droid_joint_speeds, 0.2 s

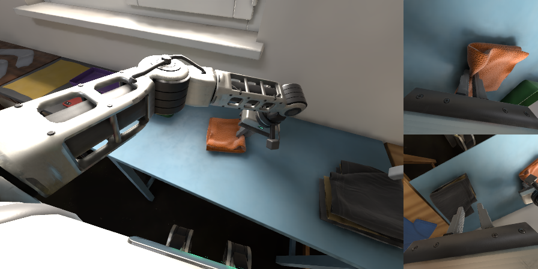R joints 115 91 -98 139 -82 91 -110, 299 -302 982, 19 9 -98, 34 93 15, 30. L joints 81 -11 -103 58 73 -94 75, 476 -35 806, 15 37 -92, -9 93 36, 9. Torso joints 366. Base. Head 14 52. Camera 113 18 1233, 60 15 -78, 25 -97 0

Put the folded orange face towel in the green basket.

[0.00, 0.01, 0.00, 0.01, 0.00, 0.00, 0.00, 0.72, 0.12, 0.03, 0.06, 0.10, 0.05, -0.20, -0.01, 0.96, 0.000, 0.000, 0.000, 0.00, 0.00, 0.00]
